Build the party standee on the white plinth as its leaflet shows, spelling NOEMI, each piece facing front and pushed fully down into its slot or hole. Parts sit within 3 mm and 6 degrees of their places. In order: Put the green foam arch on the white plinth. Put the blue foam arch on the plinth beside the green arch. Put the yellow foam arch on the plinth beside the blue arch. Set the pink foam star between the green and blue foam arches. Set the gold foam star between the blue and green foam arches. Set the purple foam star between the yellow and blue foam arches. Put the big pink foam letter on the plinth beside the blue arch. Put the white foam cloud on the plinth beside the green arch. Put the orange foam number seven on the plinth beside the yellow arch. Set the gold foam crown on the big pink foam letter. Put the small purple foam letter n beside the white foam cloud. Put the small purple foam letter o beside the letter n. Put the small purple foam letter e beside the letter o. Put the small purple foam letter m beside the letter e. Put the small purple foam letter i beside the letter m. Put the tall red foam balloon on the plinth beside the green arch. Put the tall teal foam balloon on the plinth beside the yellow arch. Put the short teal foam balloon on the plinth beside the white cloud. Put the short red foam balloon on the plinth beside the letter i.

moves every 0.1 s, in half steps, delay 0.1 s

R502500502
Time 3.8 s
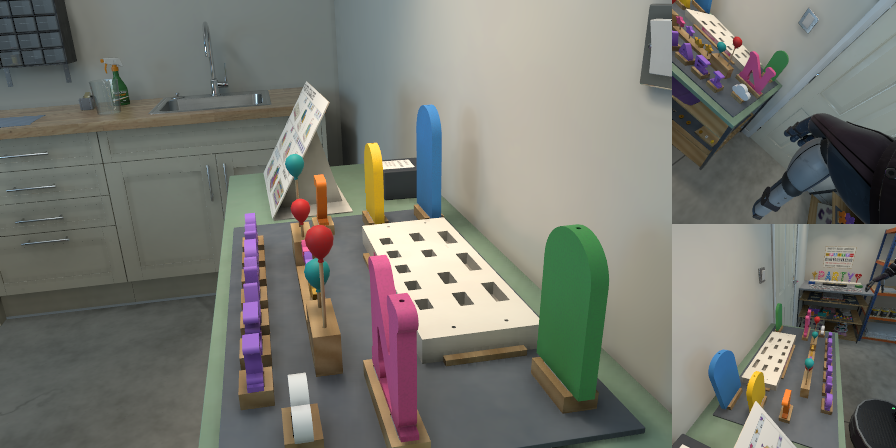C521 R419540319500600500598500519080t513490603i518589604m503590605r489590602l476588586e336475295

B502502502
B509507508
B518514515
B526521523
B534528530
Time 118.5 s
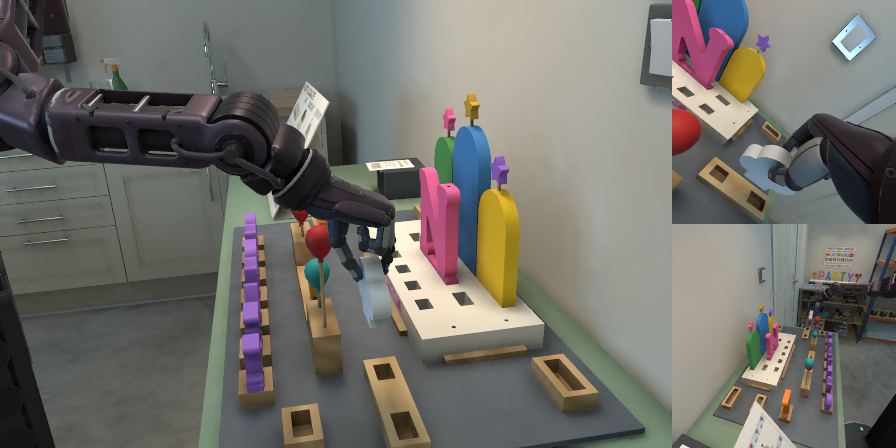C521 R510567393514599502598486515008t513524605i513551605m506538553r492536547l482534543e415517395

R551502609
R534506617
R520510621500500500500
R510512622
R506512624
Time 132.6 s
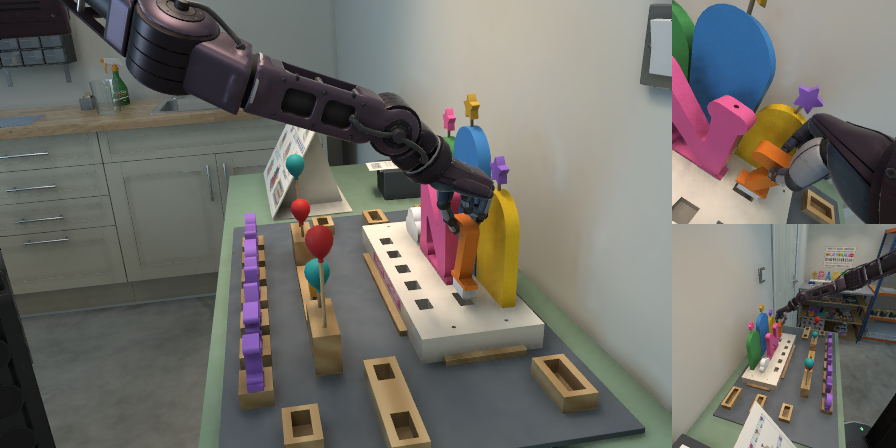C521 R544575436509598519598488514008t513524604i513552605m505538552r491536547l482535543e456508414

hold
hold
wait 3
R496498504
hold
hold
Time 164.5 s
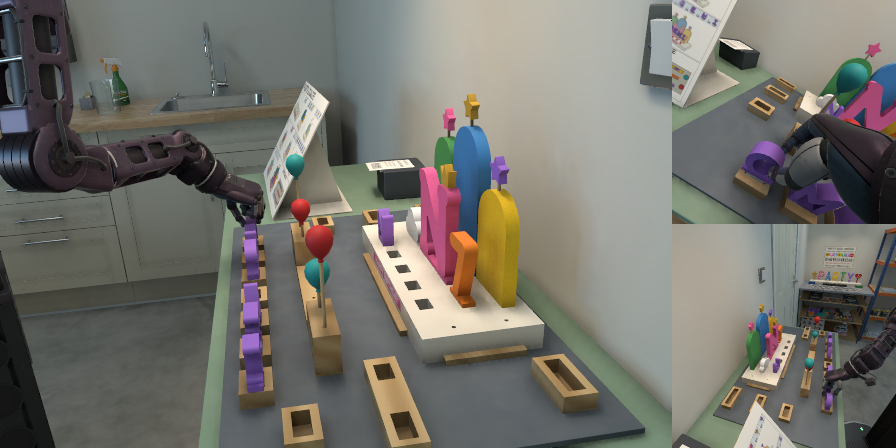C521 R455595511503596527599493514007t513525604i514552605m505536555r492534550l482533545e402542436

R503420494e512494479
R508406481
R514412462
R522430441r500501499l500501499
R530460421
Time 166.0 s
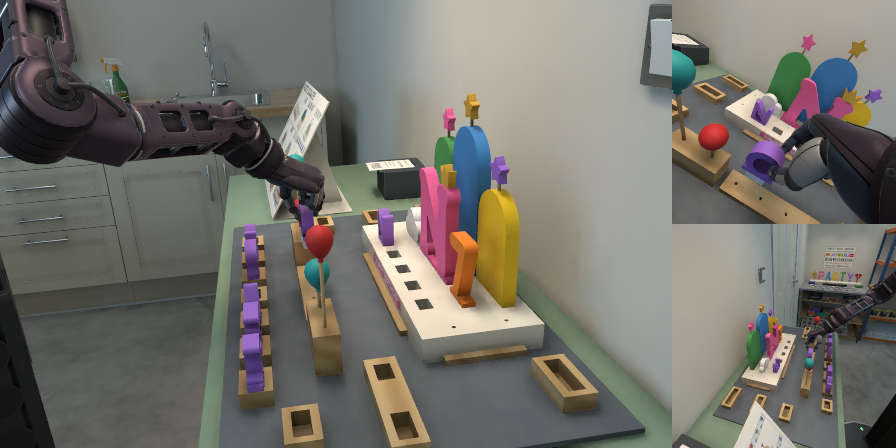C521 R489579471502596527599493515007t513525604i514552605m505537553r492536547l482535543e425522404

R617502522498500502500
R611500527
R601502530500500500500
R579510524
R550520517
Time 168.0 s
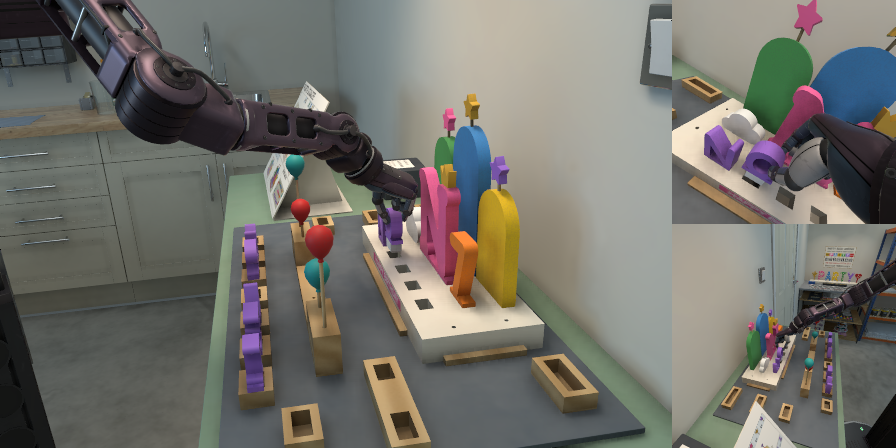C521 R523586477502596527599494515007t513525604i514552605m505537553r492536547l482535543e448523423

hold
R498502502
R496506502
R496510502
R498512500
R498512500
R498510502
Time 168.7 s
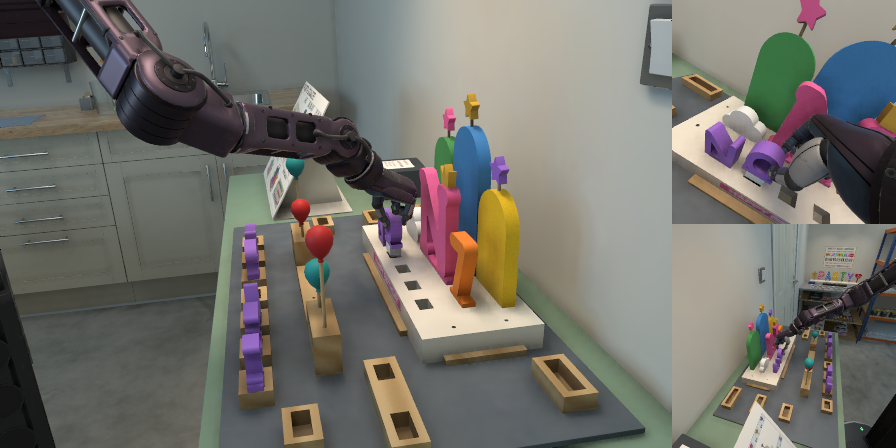C521 R523587477502596527599494515007t513525604i514552605m505537553r492536547l482535543e448524424

R498510502
R498510502
R498512502
R498510502
R498510500
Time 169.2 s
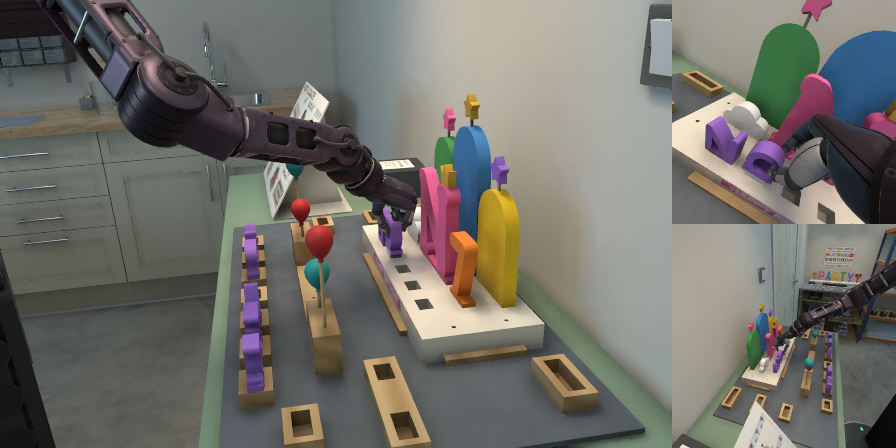C521 R523591478502596527599494515007t514525604i514552605m505537553r492536547l482535543e448525426

R498510500
R498512502
R498508502
hold
hold
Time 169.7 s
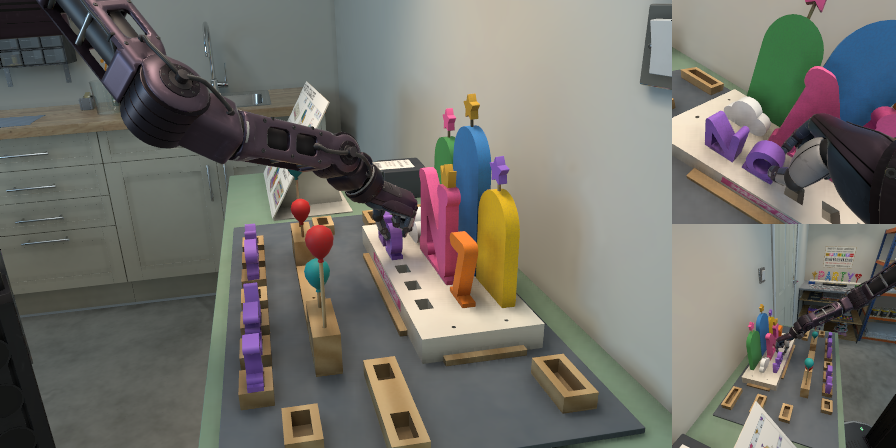C521 R523593478502596527599494515007t514525604i514552605m505537553r492536547l482535543e448525427

R498498500t501508498i500493498
R498494500t500502500i500498500
Rt500498500i500501500
R498496502t500496500i501503500
Rt500493500i500507500m500500501r500500501l500500501
Rt500493500i500508500m500499505r500498503l500500502
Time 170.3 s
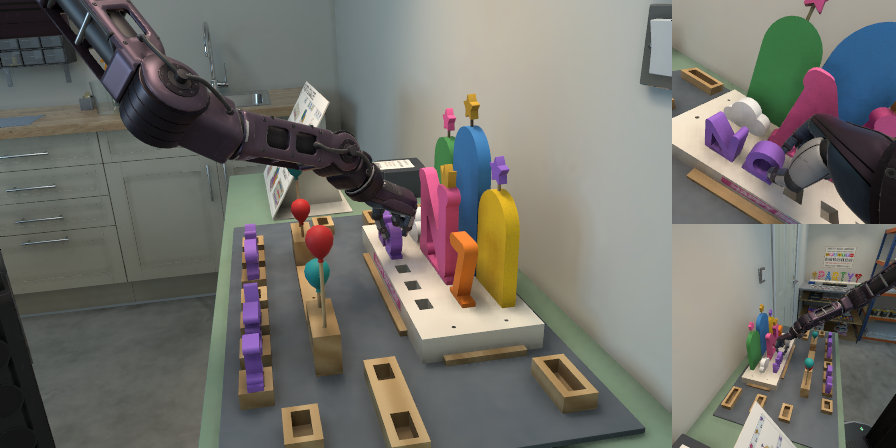C521 R523592477502596527599494515010t513523604i513554605m505537553r492536547l482535543e448525427

Rt499496500m500500505r500497504l500499502
Rm500500505r500499504l501498504
R498490502t499498500i499502500m500500505r500500503l500499503
R498478502t500498500r500500503l500500503e505488485
R494458497l500500502
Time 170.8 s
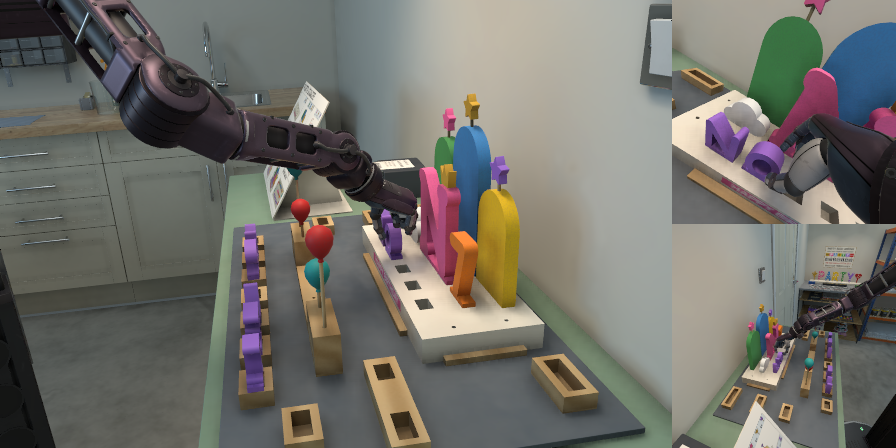C521 R523592478502596527599494515020t513517604i513562605m505537559r492534552l482533547e448525427

R487436489498500500500m500500501r500500502
R472432479496500498500r500500502
R454446464492500499500l501500501
R435470450486500499500
R418488440480502498500
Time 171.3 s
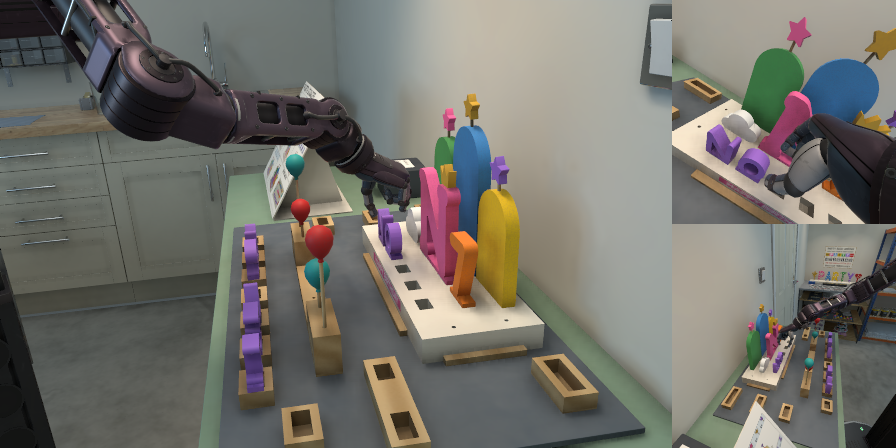C521 R518579473503597524599494514022t513515604i512563605m505536562r492534555l482533549e446520416

R407500437476502496500
R399508440471502495500
R401512440469502495500
R407514433467502495500e445480455
R412514424468502497500e449472455
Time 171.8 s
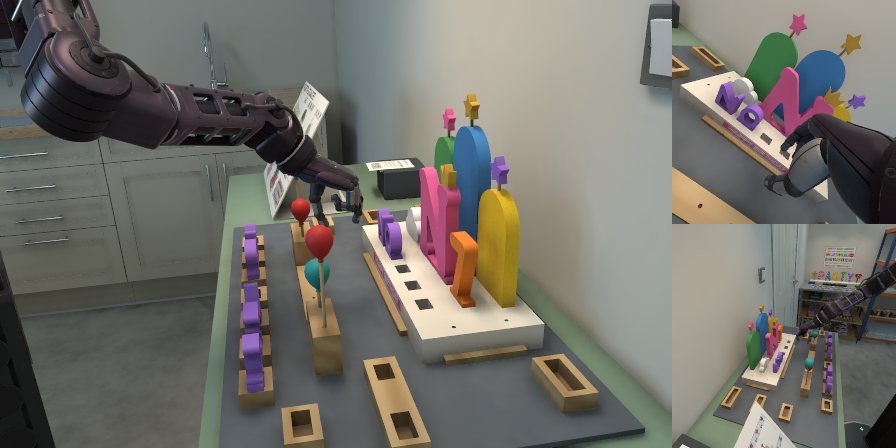C521 R497579458507600504599493514022t513515604i512563605m505536562r492534556l482533550e432517401

R419512418470502497500e451466455
R425514413474502497500e449464457
R429512409476502496500e450460459
R433514412482502498500e448460463
R437518418488502499500e449462469
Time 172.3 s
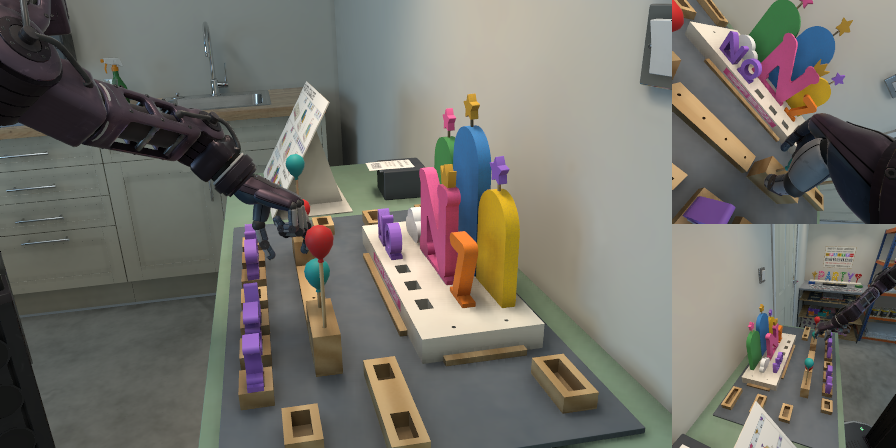C521 R480581439510598483599493514022t513515604i512563605m505536562r492534556l482533550e419509391

R451524437494500499500e458476480
R470528461
R486528483498500500500
R496522496
R500514502
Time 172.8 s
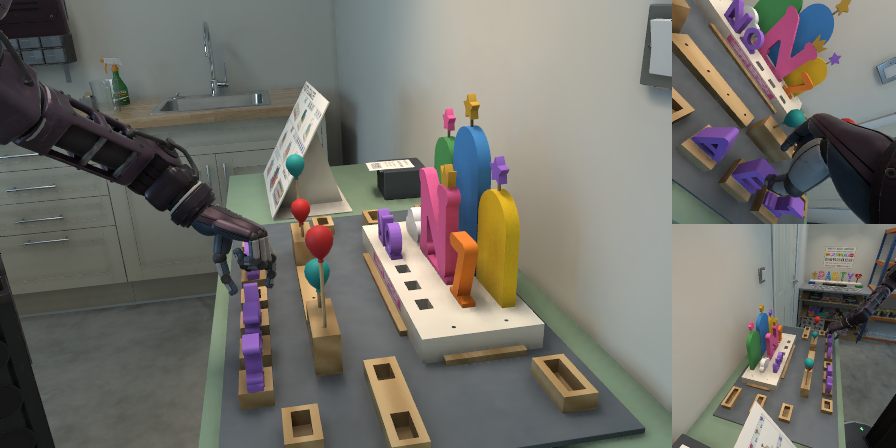C521 R468587423511597476599493514022t513515604i512563605m505536562r492534556l482533550e410504386

hold
hold
hold
hold
R500500502
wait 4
R502500504
hold
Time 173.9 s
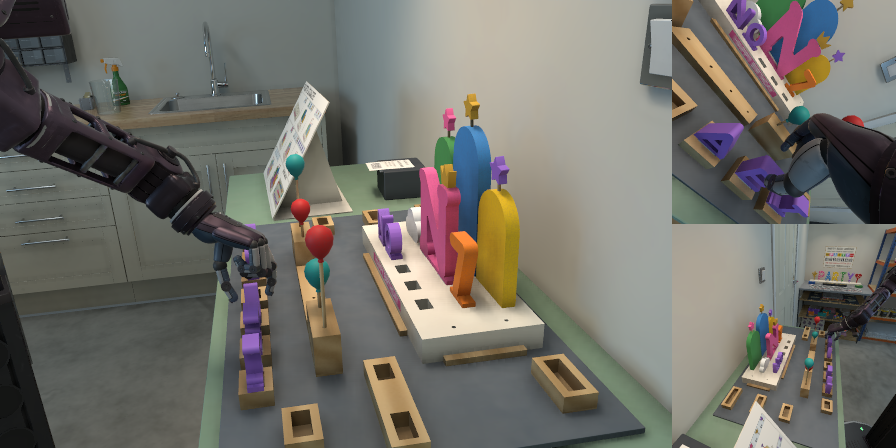C521 R468589423510596476599493514022t513515604i512563605m505536562r492534556l482533550e410506387

hold
hold
R496512504t500505500i500495500
R495524507
R497530506i500495500
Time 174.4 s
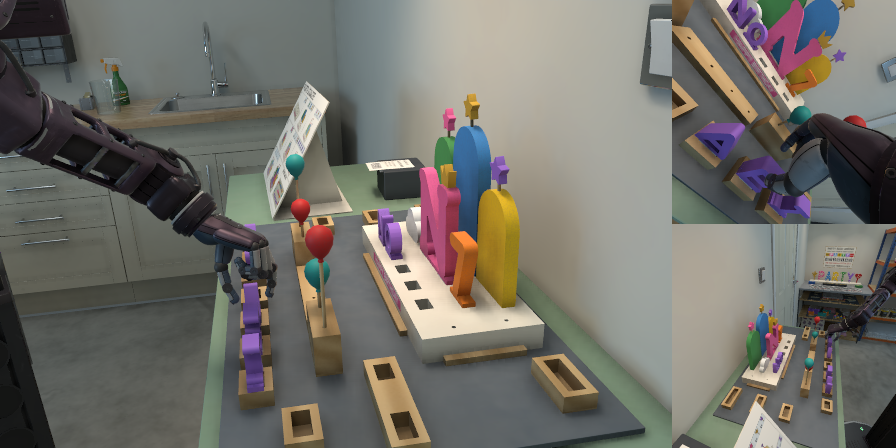C521 R468591423510596476599493514019t513517604i512561605m505536562r492534556l482533550e410506387

R498528504t500504500i500495500
R500520502t500504500i500495500
Ri500495500
Rt500504500i501494500
Rt500504500i501494500
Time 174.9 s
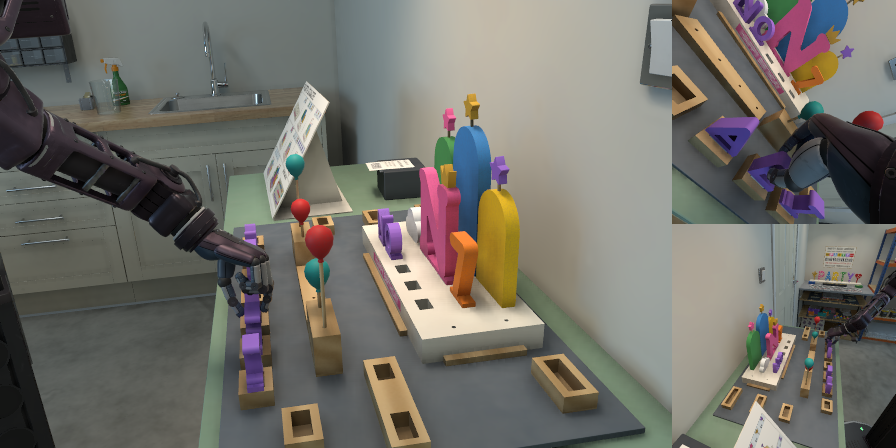C521 R468595423510596476599493514010t513523604i513554606m505536562r492534556l482533550e408511390

Rt499500500i500498500
Rt500505499i500495498r500500499
Rt501510497i501491496m500500498r500500497l500500498
Rt502513496i502489496m500500497
hold
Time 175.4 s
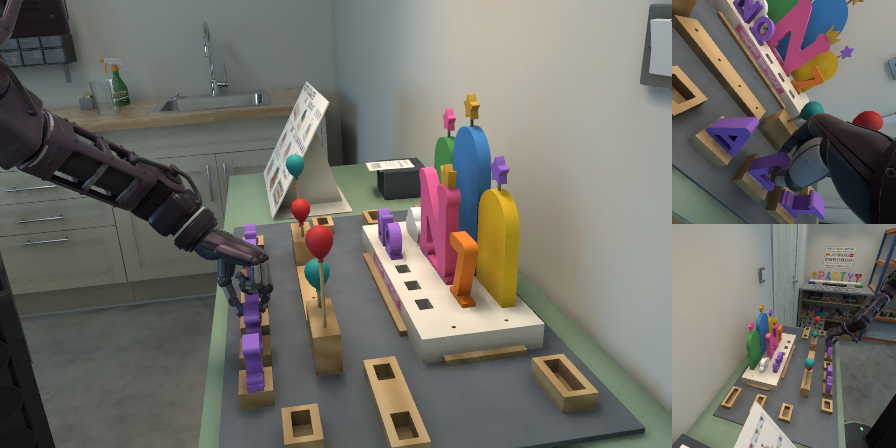C521 R468595423510596476599493514008t513524604i513552605m505537561r492534554l482533549e408511390

Rt501512497i502489497m500500497r500500498l500500498
Rr500500498
Rm500500497r500500498l501500498
hold
R498494502i501488496m500500497r500500498l500501498
